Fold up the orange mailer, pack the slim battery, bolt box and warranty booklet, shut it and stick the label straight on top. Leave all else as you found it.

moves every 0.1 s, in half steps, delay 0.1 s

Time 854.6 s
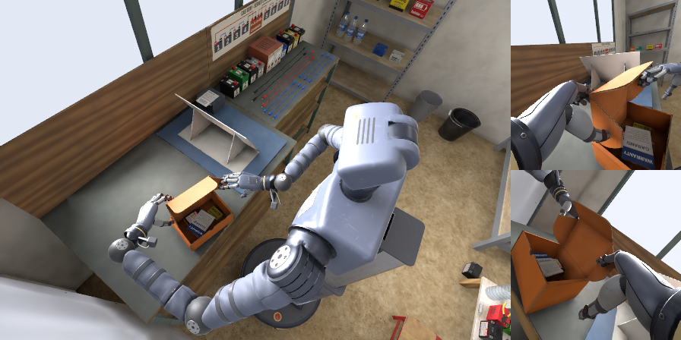C558 R502740377441581505420441507096t515488623i521606624m506607625r488609621l472603603e604706433 L444729345551574543515542410072t515497625i521410625m504411625r488410622l473410609e485708259

R491494548500508492500r501499500
R472496539500504492500r501498500
R456500527500498494500m495500500r502498500 Lt500499500i501502500
R448500515499494496500m494499500r502499501
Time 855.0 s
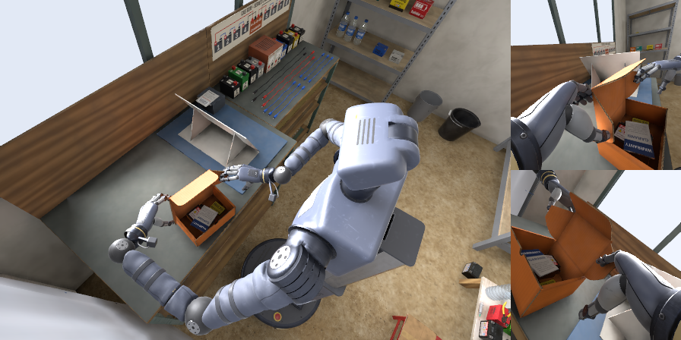C558 R498740385446584506417446508096t515488623i521606624m505607625r488607621l472603603e602702436 L444728345551574543515542410072t515497625i520409625m504410625r487410622l472408608e485708259

R460500492499490496500m495499500e462490504
R480500472499488498500m496499500e469496500
R486502464501492504500e478512489
R483506463500494508500
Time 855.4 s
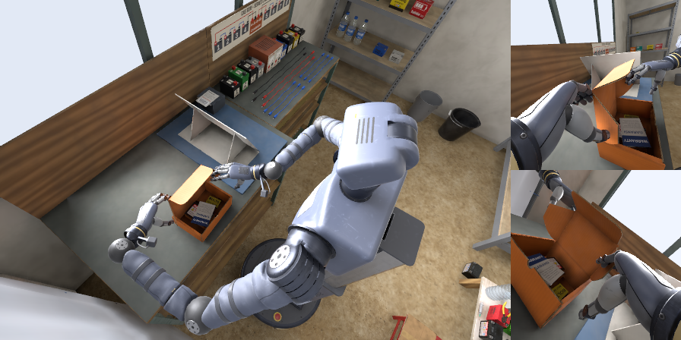C558 R492740382446584502416446503096t515488623i521606624m503606625r485606622l472603603e595702436 L444729345551574543515542410071t515496625i521410625m504410625r487410622l472408608e485708259

R480508464499496513500m498500500
R480508466500500515500
R489504474499500511500m499500500r506502499 Lt501500500
R496500487 Lt501499500
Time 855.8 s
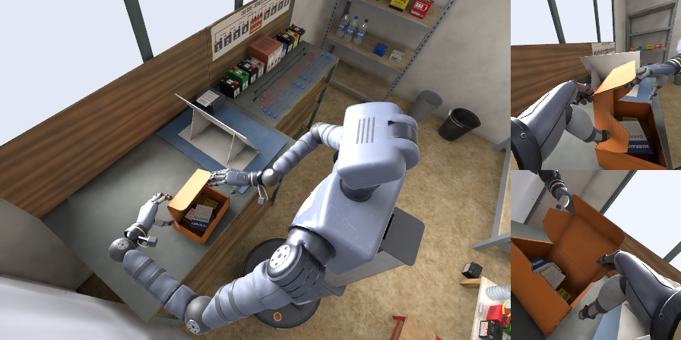C558 R488741376439579503421439503096t515488623i521606624m503606625r484605622l472603603e594708430 L444729345551574543515542410072t514497624i521410625m504410625r487410622l472408608e485708259

Rr507503498
Rr507504498
Rr508504498 Lt501498500
R500498494r508504499
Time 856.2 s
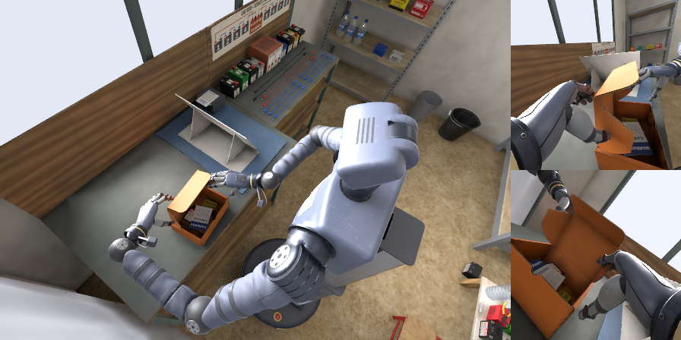C558 R487741376439579503421438504096t515488623i521606624m504607625r485605622l472603603e594708430 L444729345551574543515542410072t515498624i521410625m504410625r487410622l472408608e485708259

Rr509505499 Lt501497500
Rr510505499
hold
Rm497498501r511505498 Lt501497500
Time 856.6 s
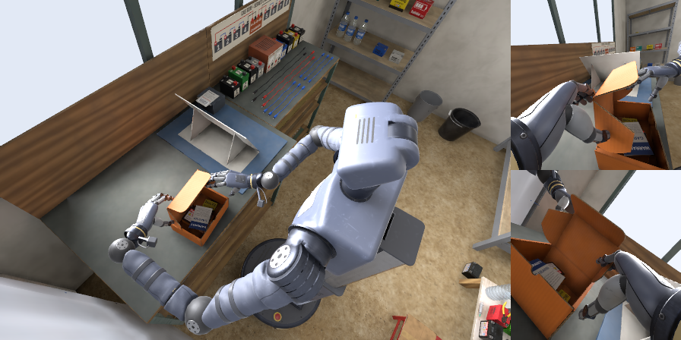C558 R487741376438579503421438504096t515488623i521606624m505607625r485605622l472603603e594708430 L444729345551574543515542410072t515497624i521410625m504410625r487410622l472408608e485708259

hold
Rr511506497
Rr511506497
Rr512506497
Rm496497500r512507497
hold
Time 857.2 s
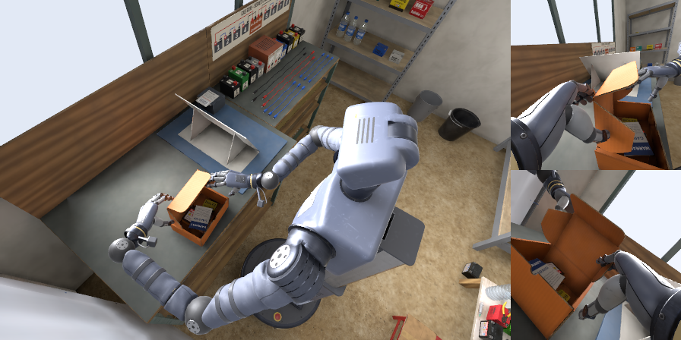C558 R487741376439579503421438504096t515488623i521606624m505607625r486605622l472603603e594709430 L444729345551574543515542410071t515496624i521410625m504410625r487410622l472408608e485708259

Rr512507497
Rr512507496
Rm495497501
Rr513507496 Lt500498501
hold
Rr513508497
Lt500497500
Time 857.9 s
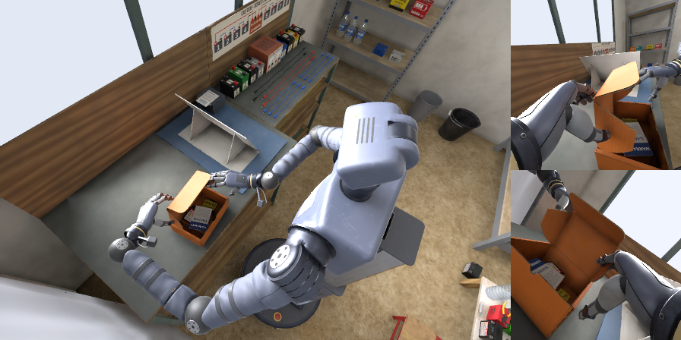C558 R487741376439579503421439504096t515488623i521606624m505607625r487606622l472603603e594709430 L444728345551574543515542410071t515497625i521410625m504410625r487410622l472408608e485708259

Rm494496501r514508496
hold
hold
hold
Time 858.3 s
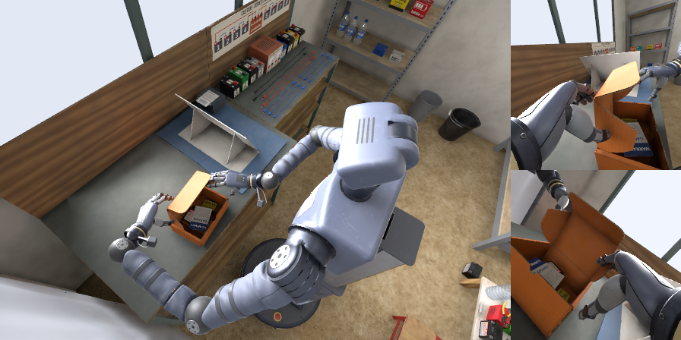C558 R487742376439579504421439504096t515488623i521606624m504607625r487606622l472603603e594709430 L444729345551574543515542410071t515496624i521410625m504410625r488410622l472408608e485708259

Rr514509496
hold
Rr514509495
hold
hold
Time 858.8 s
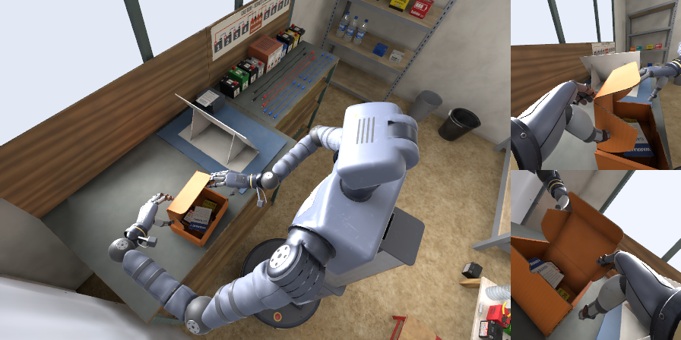C558 R487742376439579504421439504096t515488623i521606624m504607625r487607622l472603603e594709430 L444729345551574543515542410071t515497624i521410625m504410625r487410622l472408608e485708259

Rm494496501
Rr514509495
hold
Rm494495501
hold
Rr515509495
Lt499497500
hold
hold
Rm495495501
Lt500497500
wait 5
Lt501497501
hold
hold
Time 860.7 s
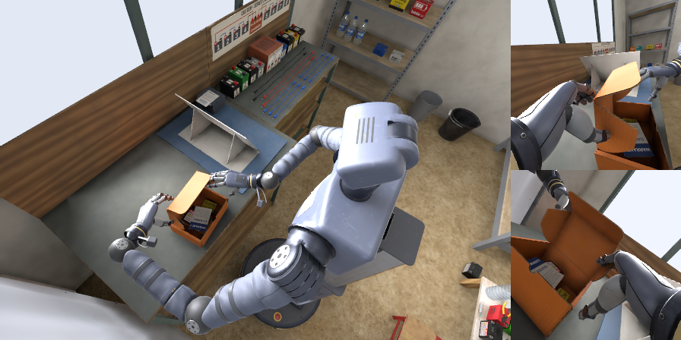C558 R487742376439579504421439504096t515488623i521606624m504607625r487607622l472603603e594709430 L444729345551574543515542410071t515496624i521410625m504410625r487410622l472408608e485708259

hold
hold
Rr516509495 Lt500497500
hold
hold
